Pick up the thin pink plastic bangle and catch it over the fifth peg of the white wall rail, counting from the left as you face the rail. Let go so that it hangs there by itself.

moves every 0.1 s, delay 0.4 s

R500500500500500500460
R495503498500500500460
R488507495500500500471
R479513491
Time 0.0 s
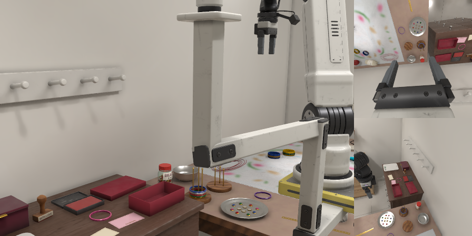C511 R575507561500600500436500423068

R471518488
R463522485
R458526482
R456528481
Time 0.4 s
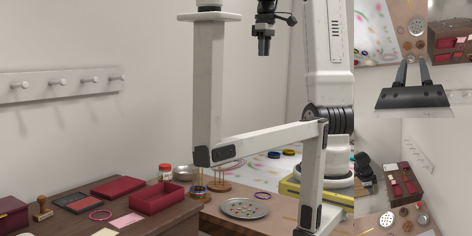C511 R570510559500600500436500423024

R455528481
R455528482
R456528482
R456529482
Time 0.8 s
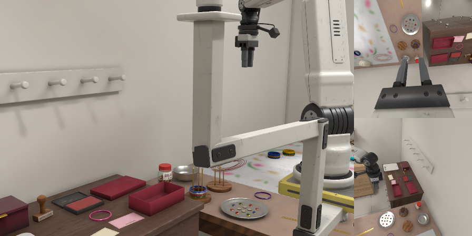C511 R554521552500600500436500423024

R456529482
R456529482
R457529481
R457529481
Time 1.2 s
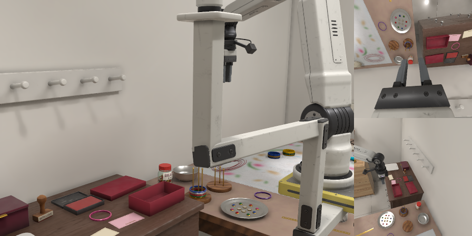C511 R535533544500600500436500423024

R456529482
R456530483
R457530482
R458531482
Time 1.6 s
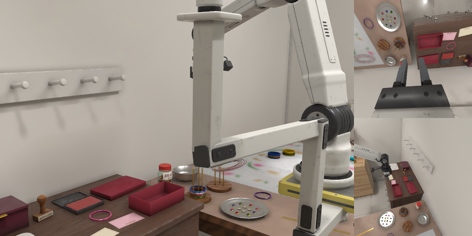C511 R517545536500600500436500423024

R457531482
R457531483
R458531483
R459533483
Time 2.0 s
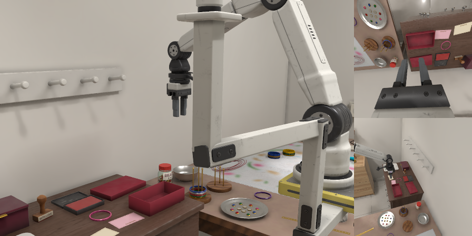C511 R498558529500600500436500423024

R459533483
R459533483
R460534483
R460535483
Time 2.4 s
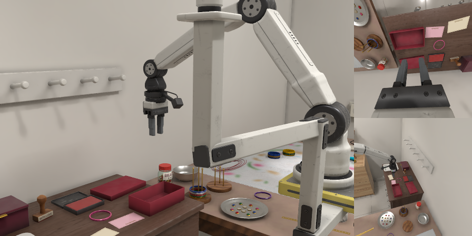C511 R480571521500600500436500423024

R461536484500501501500
R462537484
R463539485
R465541485
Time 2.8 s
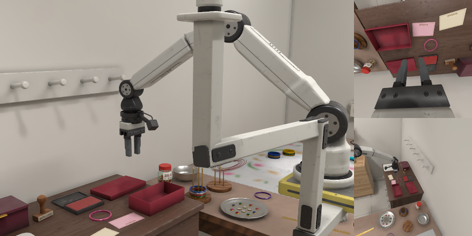C511 R463586514500600500436500423024

R467542486500500500500
R472541488
R478538492
R485532494
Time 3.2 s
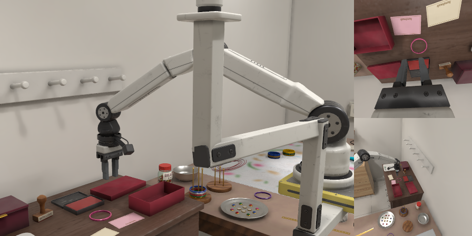C511 R448602508500600500435500424024

R491525496
R495518498
R498513500
R500507500
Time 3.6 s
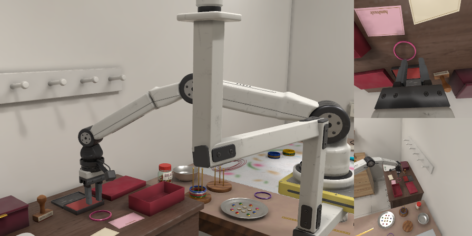C511 R438618503500600500435500424024

R500503500
hold
R500500500
hold
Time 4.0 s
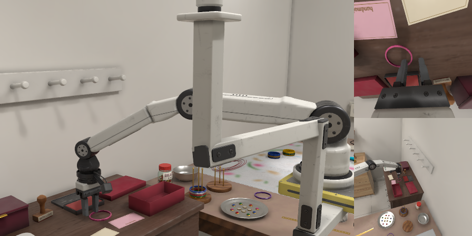C511 R437624503500600500435500424024

R500501500
R502505501
R503508501
R502509501
R501509501
R500506501
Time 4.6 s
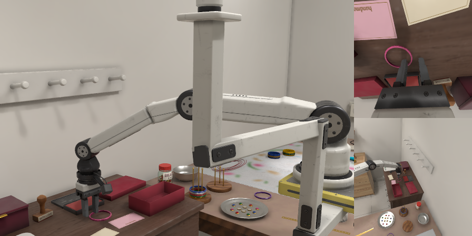C511 R437624503500600500435500424024

R500504500
hold
hold
R500499500500500500482
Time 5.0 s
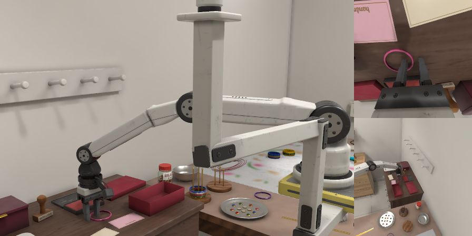C511 R438628503500600500435500424024

hold
hold
R500501500500500500497
hold
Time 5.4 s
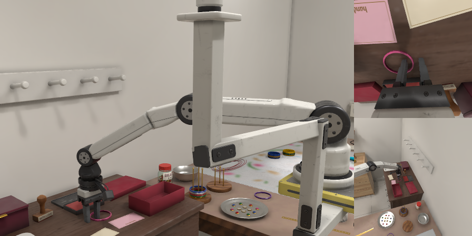C511 R438629503500600500435500424024

hold
R500492500500500500507
R500483501500499501500
R499470502500498506500
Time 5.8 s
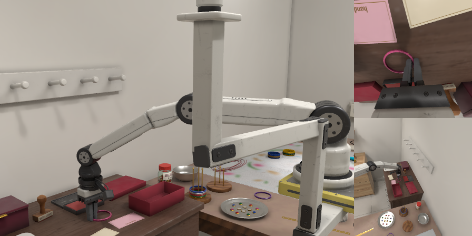C511 R438628503500600500435500424004

R500460504500497511500
R501452506501496515500
R501449508503496516500
R501449509505497517500
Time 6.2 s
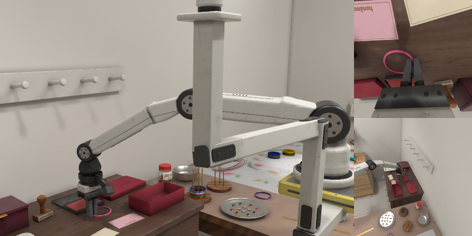C511 R438622504497600500436498423005

R502451511506498518500
R503454513506499518500
R502455514507499517500
R502456514509500516500
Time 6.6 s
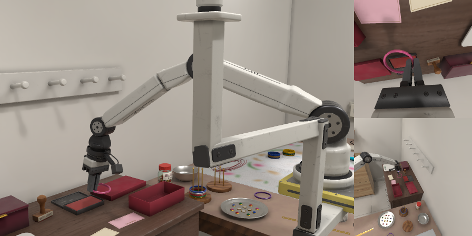C511 R438601507474596503442487419005

R503457515510501516500
R503459516510501516500
R502460517511501516500
R502460518512502515500
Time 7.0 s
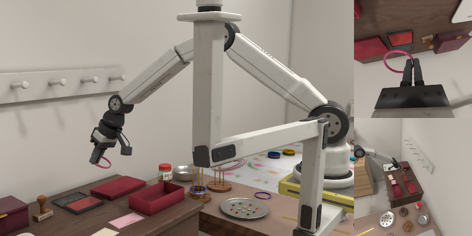C511 R439582512450586513447482417005

R502460519512503514500
R502462520512503514500
R502463521512504514500
R501464522513505513500
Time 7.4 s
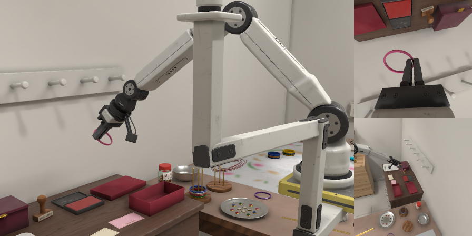C511 R440565519433569526450483415005

R500465523513505512500
R498466524514506512500
R496468525514506512500
R494471526514507512500
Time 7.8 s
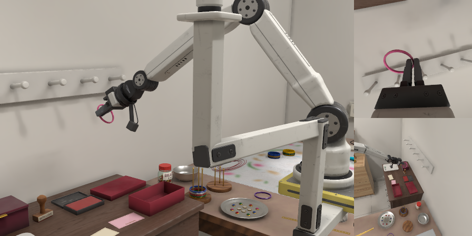C511 R441549528423549541448488415005

R491475527513507511500
R489481525512506509500
R487487522510505508500
R487493518507504506500
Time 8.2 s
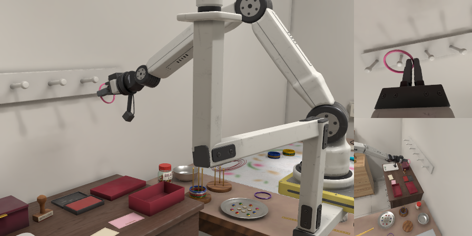C511 R439535539421525555442496419005

R488498514504502504500
R492500508
hold
hold
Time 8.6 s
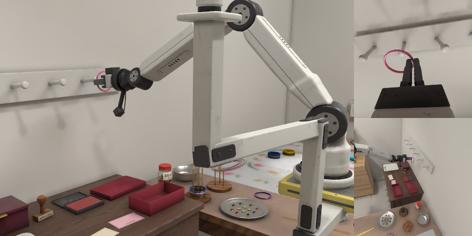C511 R434529548423508564436500423005

hold
R496500502
R491501506
R486502510
R482503513
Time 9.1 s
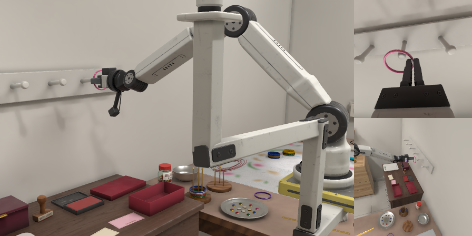C511 R432529550423506564436500423005

R481504515
R482505515
R484506514
R488508512
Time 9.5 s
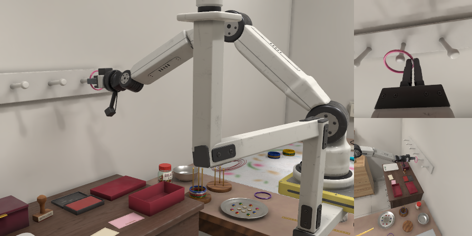C511 R427530554423506564436500423005

R493510508
R497510505
R499508502
R499504501
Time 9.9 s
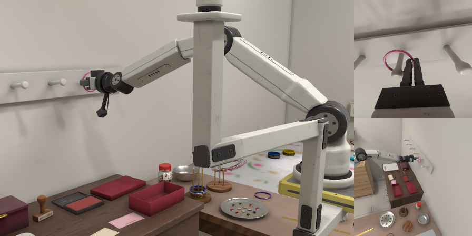C511 R420533560423506564436500423005

R500502500
hold
hold
hold
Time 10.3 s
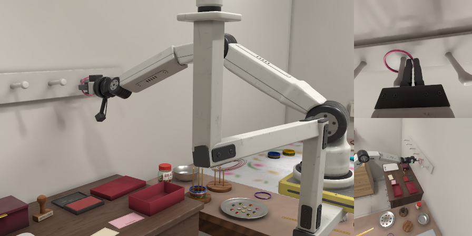C511 R419536561423506564436500423005

R500500500500500500540
R500500500500500500540
R500500500500500500540
R500500500500500500529
hold
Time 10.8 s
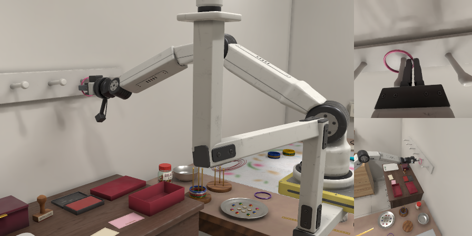C511 R419536561423506564436500423007

hold
R502500498
R506500494
R512500489
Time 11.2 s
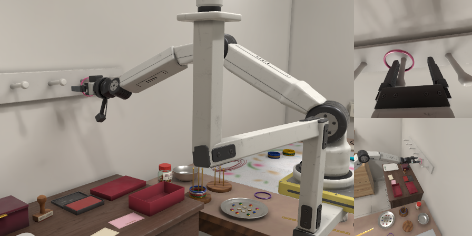C511 R419536561423506564436500423068

R519500484
R526500479
R530500474
R531500474
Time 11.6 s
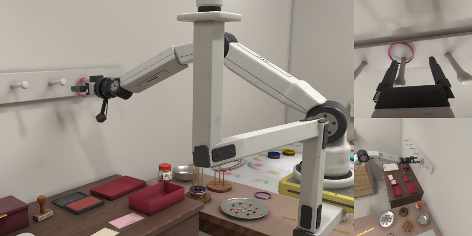C511 R421536559423506564436500423068

R528500476
R522500481
R516500487
R510500493
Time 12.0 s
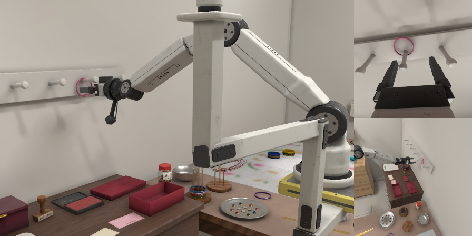C511 R432536550423506564436500423068

R504500497
hold
hold
hold
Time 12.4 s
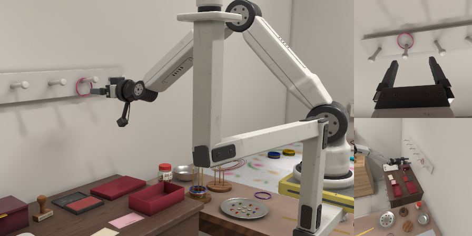C511 R441536543423506564436500423068

hold
hold
hold
hold
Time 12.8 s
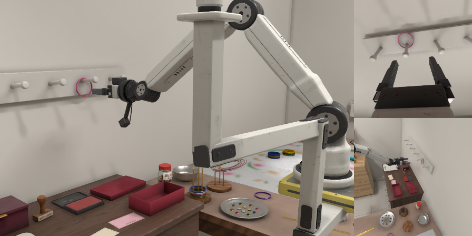C511 R441536542423506564436500423068

hold
hold
hold
hold
